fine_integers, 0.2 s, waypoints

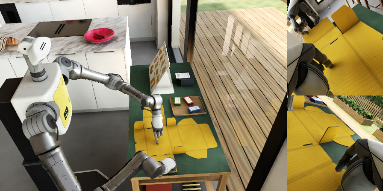R 620 -234 856, 2 17 -98, 86 50 11, 28, tips 14 18 123, 17 79 124, 6 47 80, -11 44 71. L 604 46 834, 1 -1 -100, 1 100 -1, 73, tips 9 11 133, 17 -109 135, 7 -47 81, -11 -44 71. Base. Camera 469 -966 1967, 5 79 -61, 99 -11 -5
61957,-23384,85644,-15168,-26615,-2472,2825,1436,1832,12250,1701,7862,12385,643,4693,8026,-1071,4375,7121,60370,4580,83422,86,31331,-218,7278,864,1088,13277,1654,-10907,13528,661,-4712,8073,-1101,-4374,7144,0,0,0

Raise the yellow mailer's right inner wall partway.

62026,-21652,86955,-15281,-26484,-2547,1245,1626,3082,12077,1701,7871,12389,640,4734,7982,-1070,4381,7122,60253,4659,81994,-1,31439,1,5814,1161,-789,13765,1596,-9761,13789,662,-4693,8104,-1100,-4380,7144,5,-6,-4
